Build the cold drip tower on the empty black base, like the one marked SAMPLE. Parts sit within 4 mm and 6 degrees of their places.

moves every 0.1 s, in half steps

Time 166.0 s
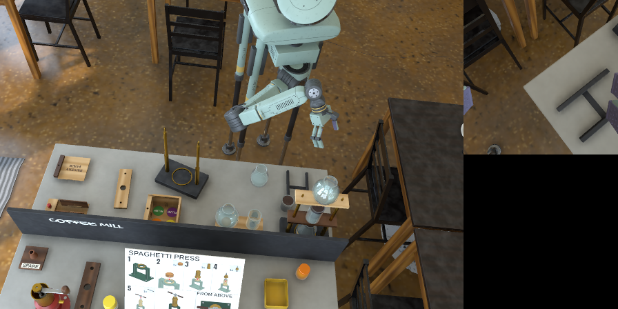C554 R632865545542584465434502425120e534869568

hold
B499498498
B498494495
B496487489
B494480484
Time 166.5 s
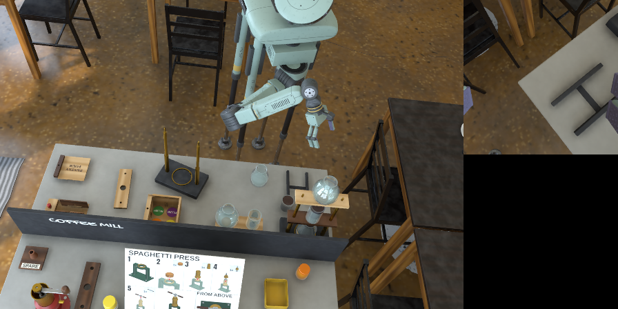C554 R627865544541584464433502426120e530869569

B492474478
B490469474
B488466471
B487463469
B486460466
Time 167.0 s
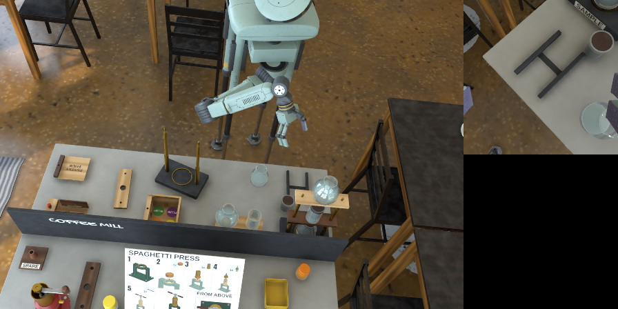C554 R591865543537584460425502434120e501869577

B486459465
B486460466
B486461467
B488464469
B489466471
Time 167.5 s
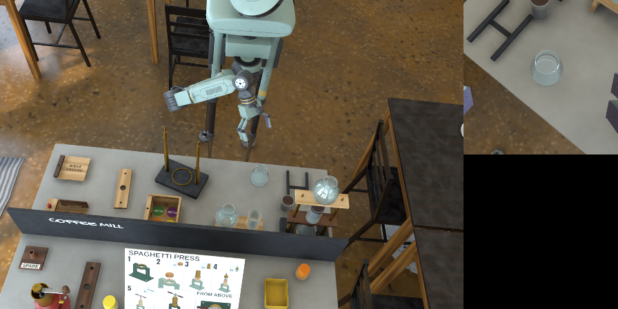C554 R551865546532584456417502444120e465869592

B490471475
B492476480
B494482484
B496488490
hold
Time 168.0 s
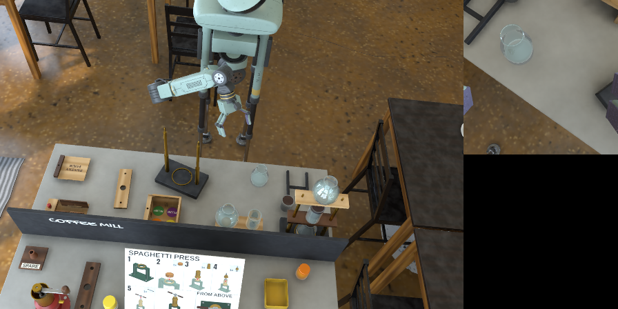C554 R532865550530584454414502449120e447869602

hold
hold
hold
hold
hold
hold
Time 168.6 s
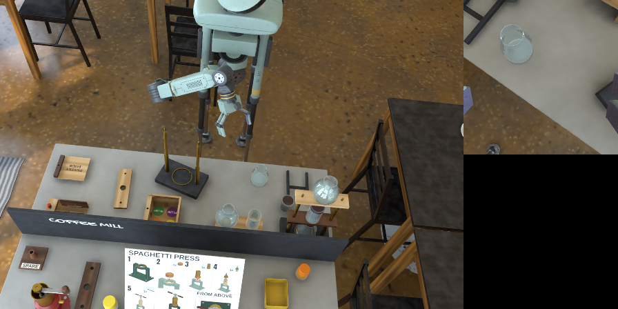C554 R532865550529584454414502449120e446869602

R514512490500502500460
R532524478502504501460
R552538463502506504460
R567548451502508504460
R576554445501510503464
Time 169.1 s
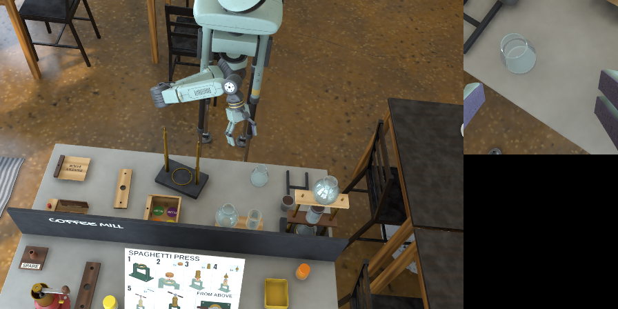C554 R542873542526585454412501453099e452866592

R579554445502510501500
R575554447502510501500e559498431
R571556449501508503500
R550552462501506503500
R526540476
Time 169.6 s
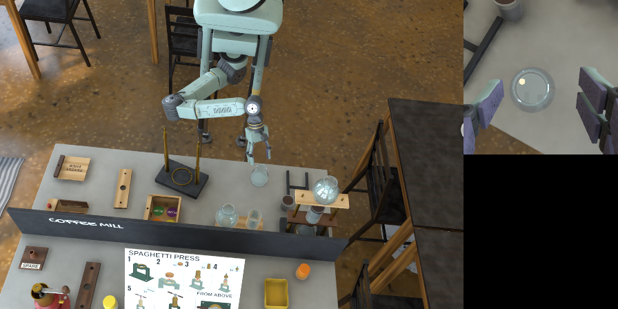C554 R561888529520587454408500460072e466865576

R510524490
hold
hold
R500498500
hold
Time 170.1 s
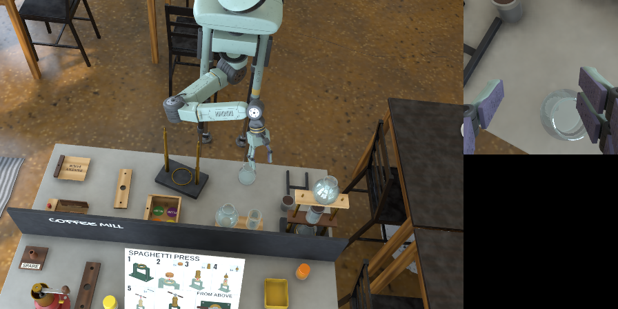C554 R562891527520587454408500460072e466867575

hold
R483504508
R463508516
R444512522
R440520524
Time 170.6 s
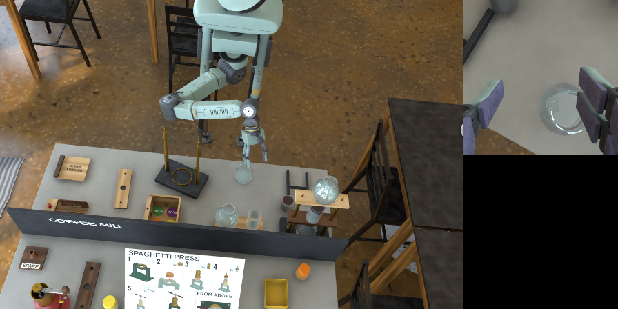C554 R555892530520586454408500460072e460869581

R459534513
R481546499
R498548492
R504542491
R506532495503500499467
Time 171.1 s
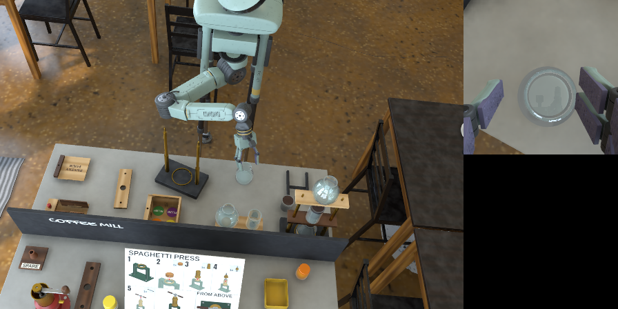C554 R549902531520586454408500460072e456876588

R502514497
hold
hold
hold
hold
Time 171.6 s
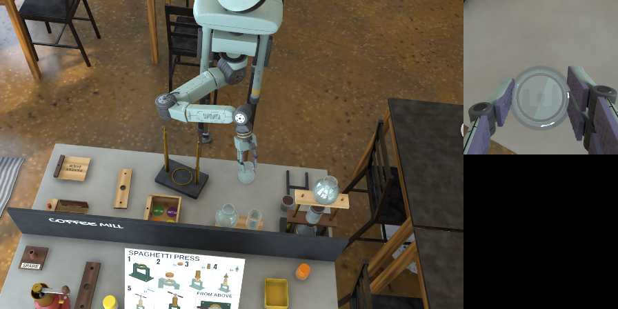C554 R550904531520587455408500460050e456877588

hold
hold
hold
hold
R500482500
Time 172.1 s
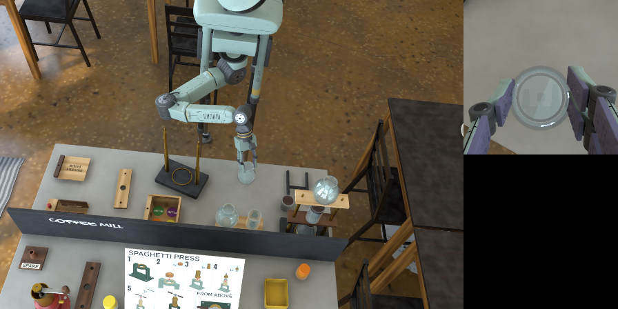C554 R550904531520587455408500460050e456877588

R494462501498502499500
R472446502498508499500
R445438506500516500500e479478524
R423440510500524500500e470474540
R407446512499528502500e464476553
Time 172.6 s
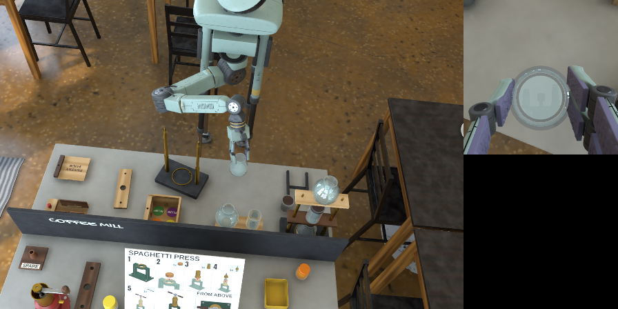C554 R537889532514586452404500473050e452871593

R400458512499530502500
R394468513499532502500
R392480513500532500500
R386486514500532500500e463490589
R386496514499530502500e464478599
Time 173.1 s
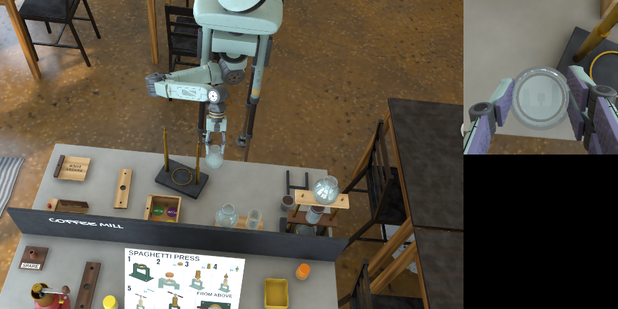C554 R508883536499586449400500502050e442869612

R387504512499530502500
R393510511499530502500
R397512509500530500500
R419512505500522500500
R448508498499510502500
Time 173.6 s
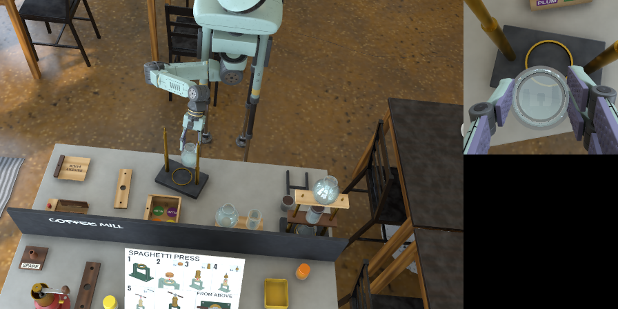C554 R484886539488586450403500524050e438870632

R473504496
R493502500
hold
hold
R497502483
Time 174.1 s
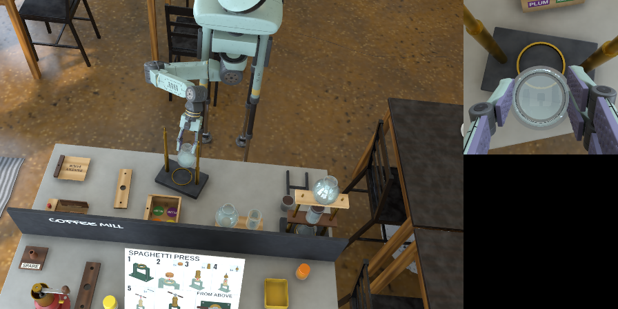C554 R480886538486586450403499525050e438871634

R492506463
R485514441
R483522433500500500500
R487528448
R493530468
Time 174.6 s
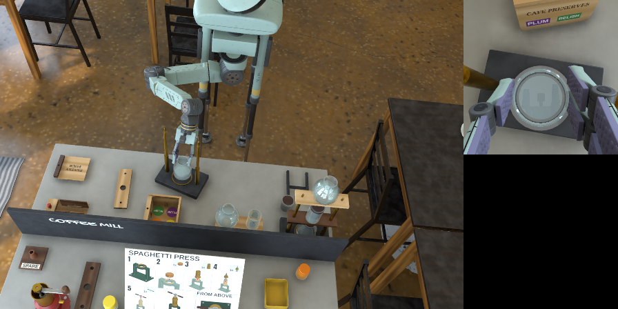C554 R476891525487586451403499525050e439872626

R496524488
R498518499
R500514500
R500512500
hold
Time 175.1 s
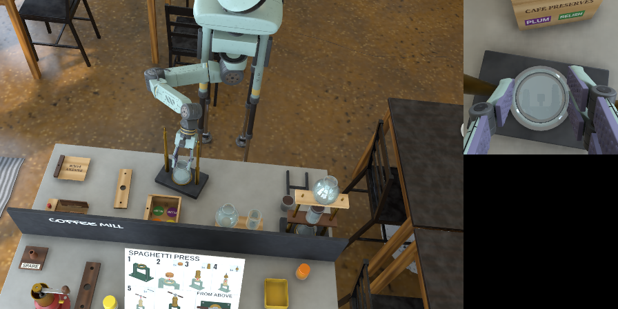C554 R476897523486586450403499525050e439875626

hold
R502502501
hold
R500502500500500500516
hold
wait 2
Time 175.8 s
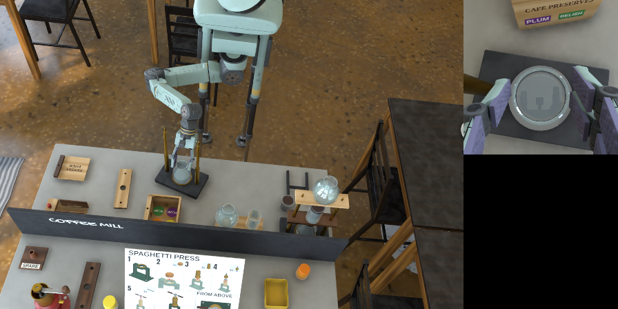C554 R476897524486586450403500525062e439875626

hold
hold
R501498503
R503484509
R506466519500500500510
R508452527503500499500
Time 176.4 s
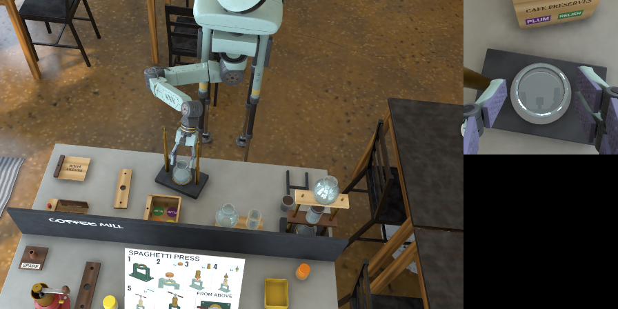C554 R477893526486586450403500526068e439873627

R509442530506500499500
R515434520514496497500
R525430505523492494500e511416459
R533424491532488493500e523374453
R538420483533488494500e537370443
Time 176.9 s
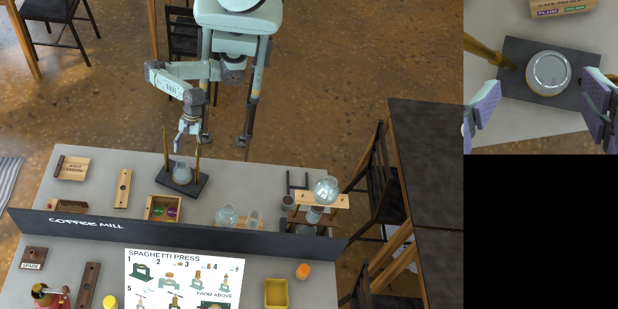C554 R482876529492593464402500520076e441854621

R544418474535488495500
R544430464535488495500
R535454449532490495500
R525476439527490496500e564458413
R519484448521492497500e559456439
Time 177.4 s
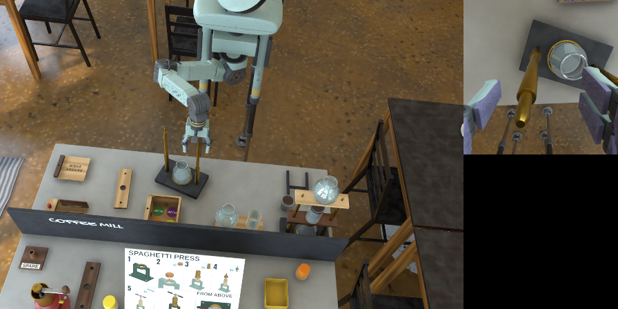C554 R491860520499600491401500511076e456834597

R513484463514496500500
R505490482
R502498494
R498500499500500500500
hold
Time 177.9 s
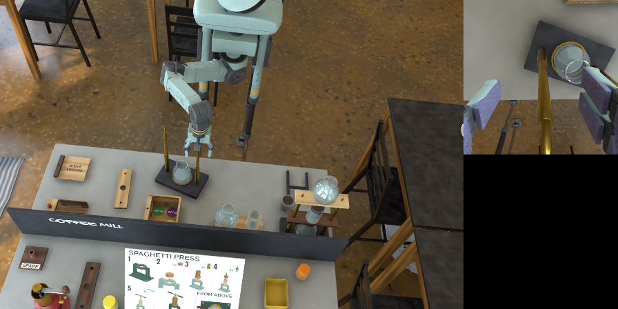C554 R493858513500600500400500508076e462830591

hold
R500502500
B502498500
B506494500
B510489500
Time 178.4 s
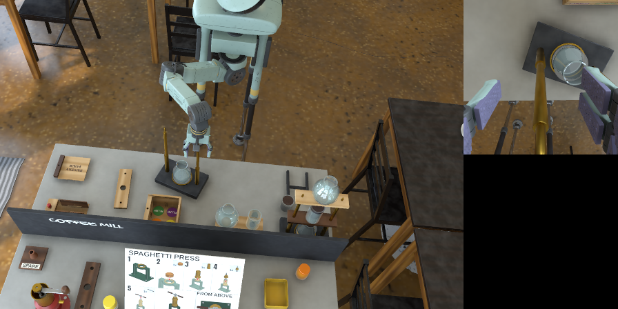C554 R493857512500600500400500508076e461830590

B513484500
B517480500
B521476500
B524472500
B527469500
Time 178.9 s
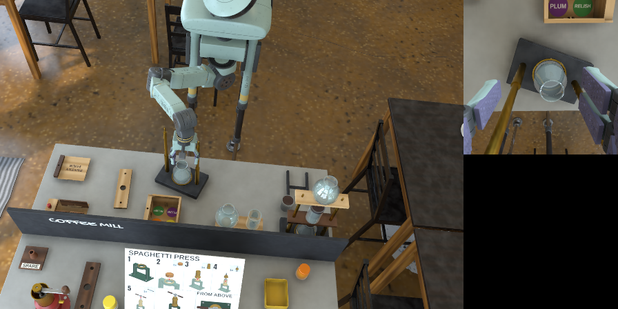C554 R480858503500600500400500508076e449830581

B529466500
B533463501
B535460501
B536459500
B537457500
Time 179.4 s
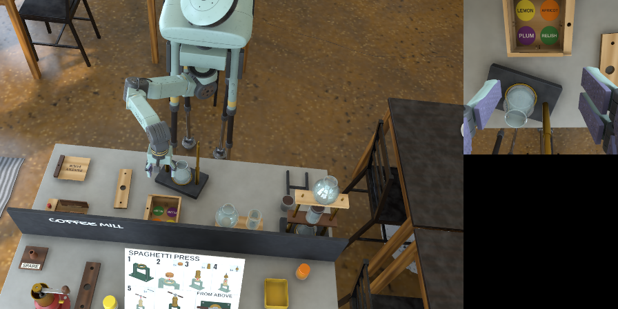C554 R457858485500600500400500508076e428830565

B538456500
B537456500
B537457500
B537457501
B537458501
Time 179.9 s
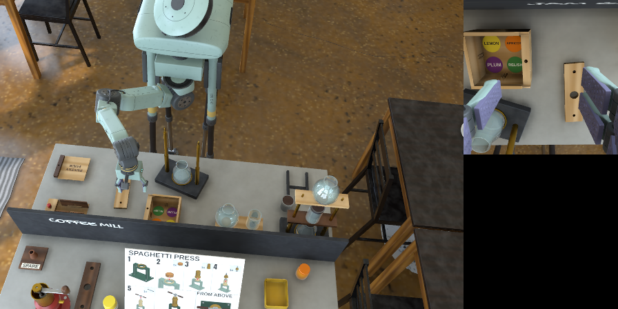C554 R432858467500600500400500507076e403830547

B536459500
B533462500
B531464500
B529466500
B526470500
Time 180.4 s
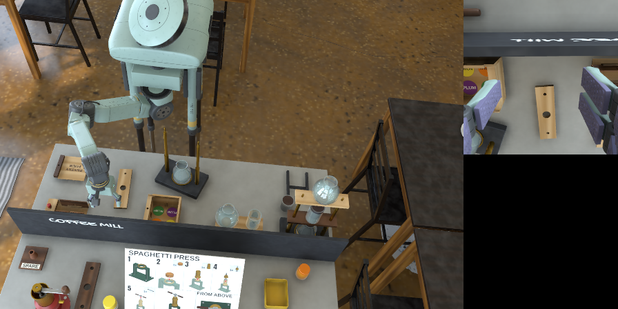C554 R412858453500600501400500508076e381830530

B524473500
B519478500
B516482500
B512486501
B508491500
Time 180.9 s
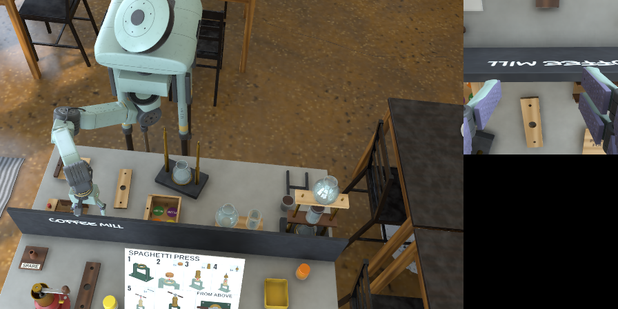C554 R400858443500600501400500507076e369830521

B504495500
hold
hold
hold
hold
hold
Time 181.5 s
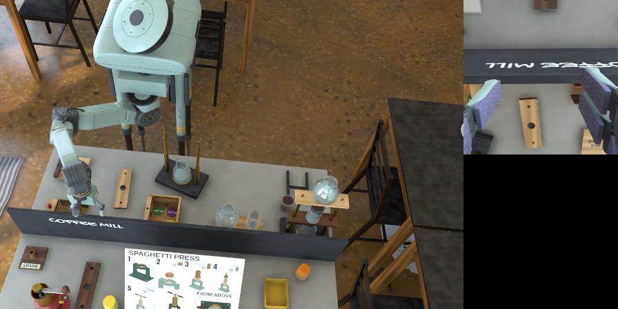C554 R399858443500600500400500507076e368830520

R498516489
R496536478
R490562462
R486580449
R485586444
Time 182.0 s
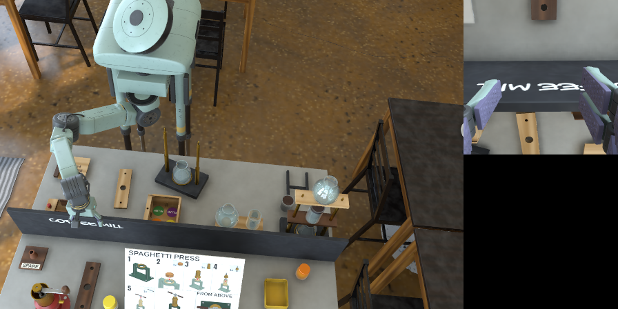C554 R397870435500600501400500507076e368836516

R485588441
R485588441
R486590439
R489592442
R493594447
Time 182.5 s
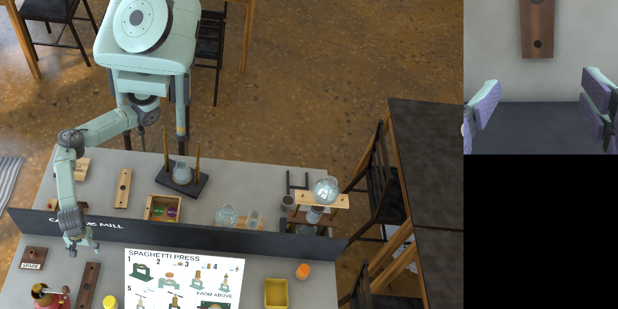C554 R393893419500600501400500507076e373848506

R493596449
R494588455497500501500
R497568466
R498548474
R499522487
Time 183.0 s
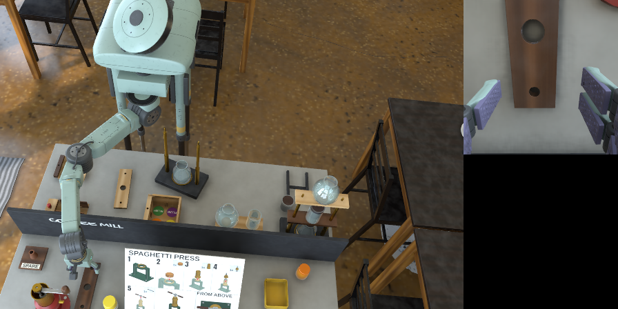C554 R392914409500600501400500507076e380858498

hold
R500500500
hold
R501502498
R503510492
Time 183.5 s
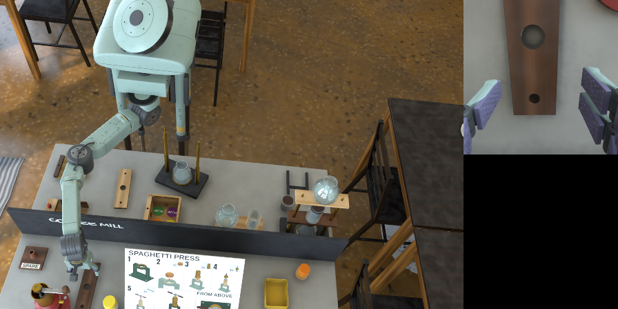C554 R392915408500600500400500507076e380859498

R507520486500498500500
R510534478
R507542476500498500500
R505538479
R501528484
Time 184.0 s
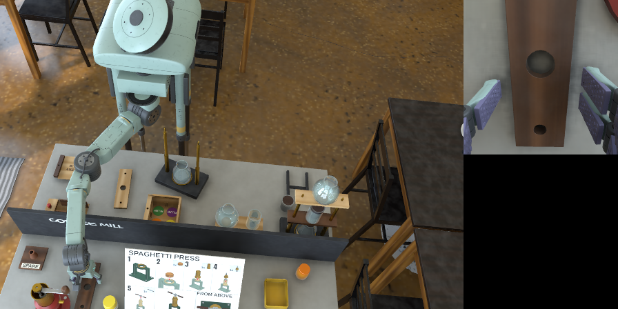C554 R393924403500600501400500506076e387863493

R501514491
R499506497
hold
R499500502500500500468
R500500500
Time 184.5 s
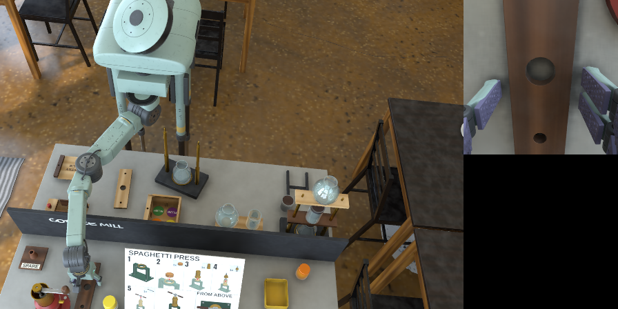C554 R393926402500600500400500506074e389864492

hold
hold
hold
hold
hold
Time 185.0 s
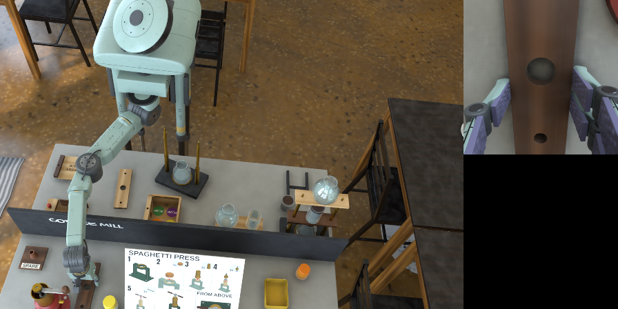C554 R393926402500600500400500506056e389864492

hold
hold
hold
R501482506
R501462516
R501440534
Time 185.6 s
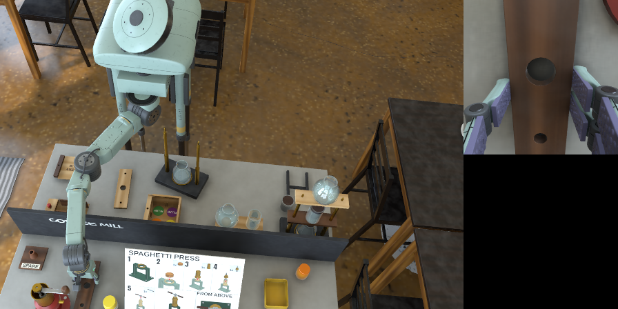C554 R393922403500600500400500506056e387862494

R502432550
R502440550
R501448537
R503442521
R503424509
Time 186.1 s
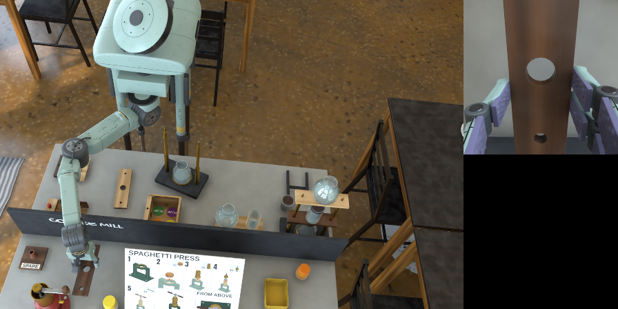C554 R394906414500600500400500506056e376854502

R507408507
R512396508
R517396514
R522396520
R529404532
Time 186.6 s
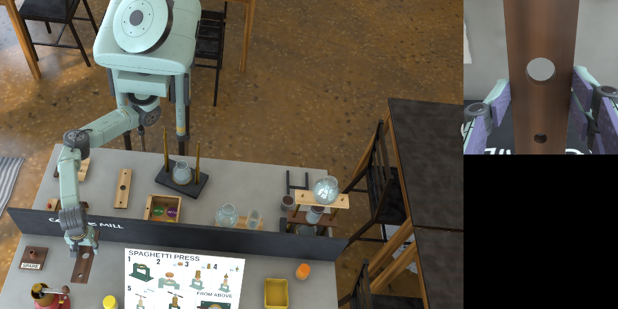C554 R397879417500600500400500506056e380840503

R538412543
R546422553500496500500
R552428562500488500500e487470525
R556442567501478498500
R561452573503470499500
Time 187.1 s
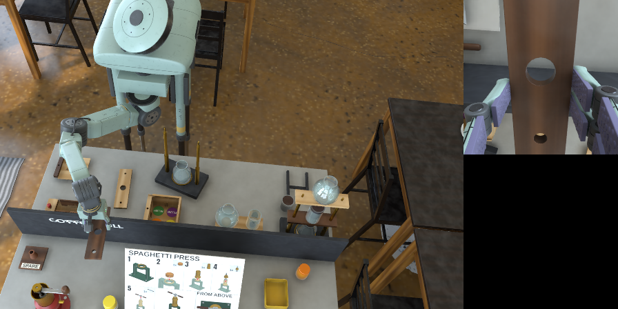C554 R410859432500600499400500497056e377831509

R565458576503468499500
R566464577501466498500
R568470578501466498500
R568472578503466499500
R572474579503466499500
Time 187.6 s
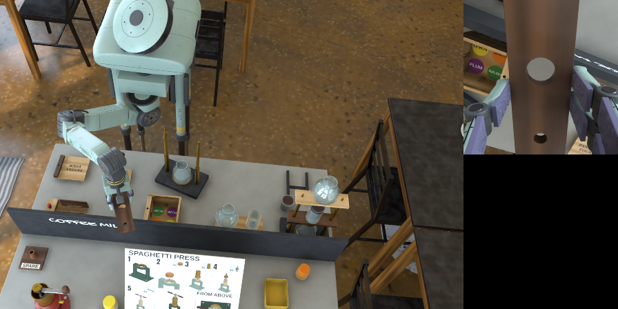C554 R428849452500600500406499467056e375825515

R573478577501466498500
R572482576501468498500
R572482576503466499500
R573482577503466499500
R577484579501466498500
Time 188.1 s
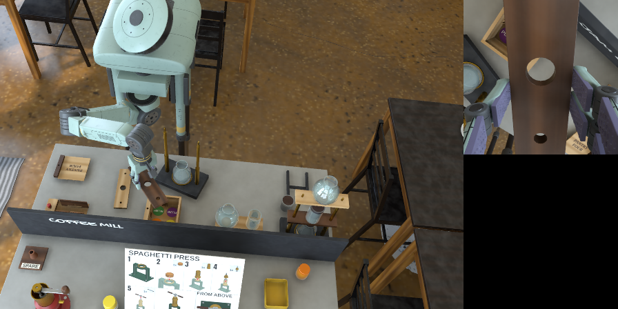C554 R448843473499600500420499440056e379821514

R577486579501466498500
R573486577501466498500
R576486576501466498500
R576488576501466498500
R575490575503468499500
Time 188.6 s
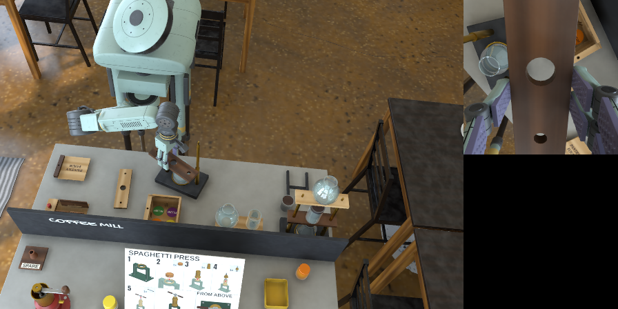C554 R467840491500600500440499420056e389816510

R569490569503470499500
R555492554501476498500
R539494539501482498500
R518498520
hold
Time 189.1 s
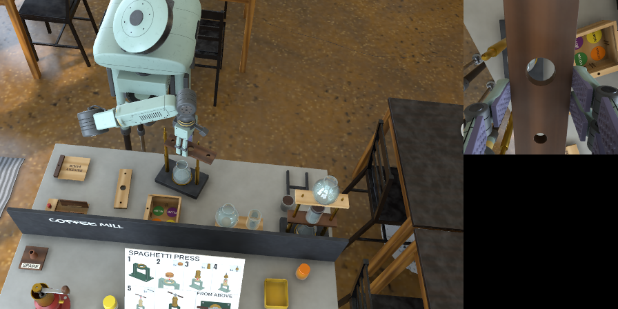C554 R481838506499600501460500409056e399812507

hold
hold
R495500511
R486500527
R475500544498500499500
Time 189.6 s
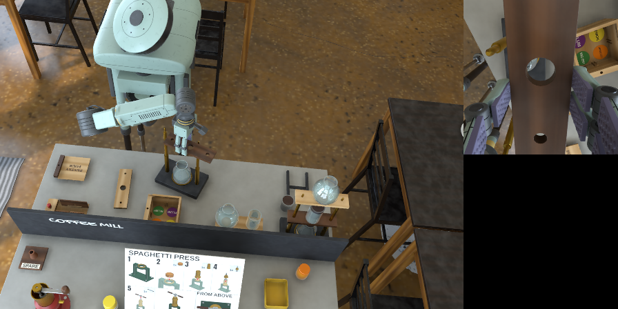C554 R480838509500600501460500409056e397812508

R469500556
R468500561
R469500559
R477500545
R483500532
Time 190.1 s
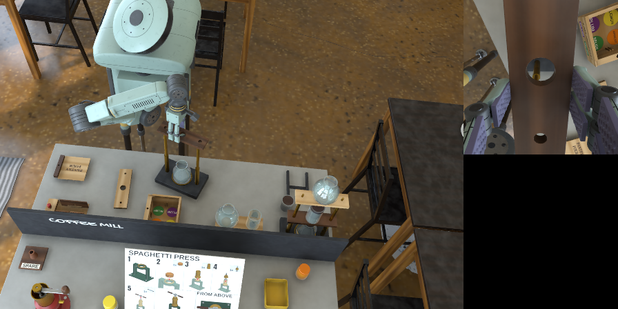C554 R473838522500600499459500409056e390812513

R491502516
R497504505
R500508500
R500514500e500510490
R500518500e498512489
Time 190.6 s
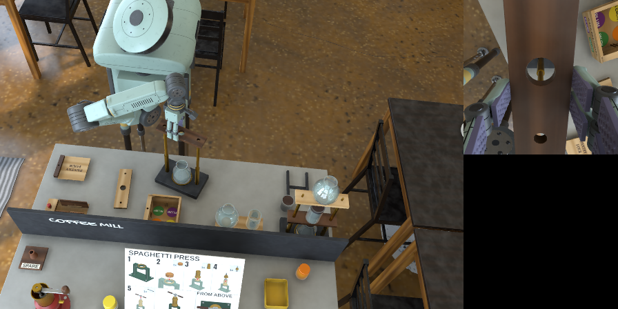C554 R471840525500600500459500409056e389814512

R500522500500498500500e497510493
R500522500
R500520500
R500512500
hold
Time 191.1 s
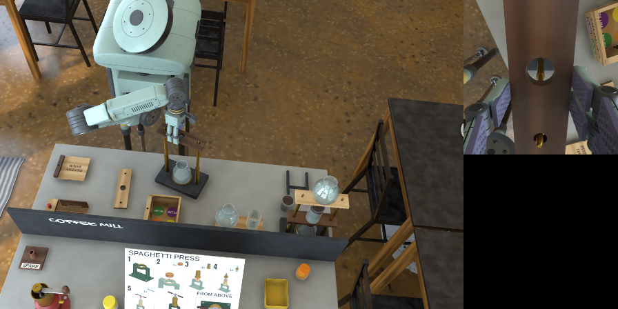C554 R471846525500600500460500408056e388816511

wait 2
R500500500
R500504500
R500510500500502500500
R500516500
R500528500
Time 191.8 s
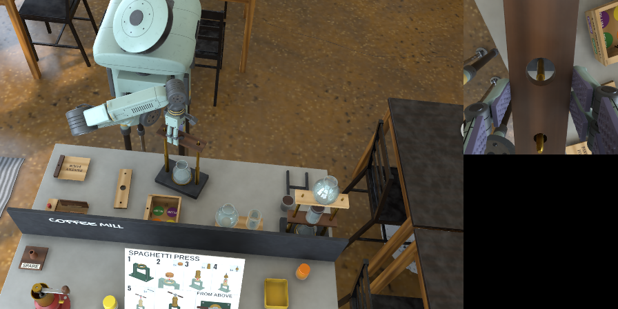C554 R471848526500600500459500409056e387816511

R500544500
R500568500
R500590500
R500604500
R500606500e494554469
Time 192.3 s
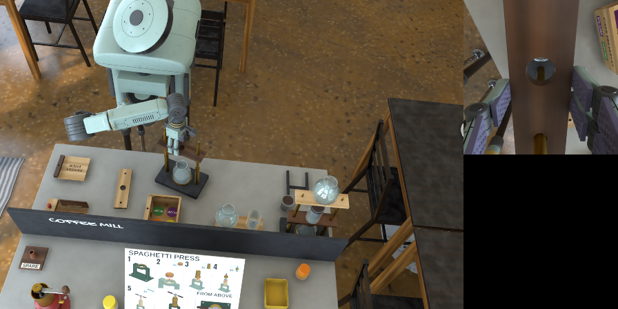C554 R471868525500600500459500409056e384823508

R500592500e504566459
R500574500e503552471
R500554500
R500534500
R500516500
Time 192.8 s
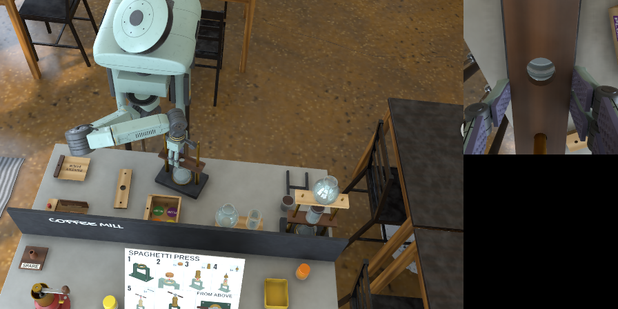C554 R471886525500600500459500409056e385834502

hold
hold
R500500500500500500514
hold
hold
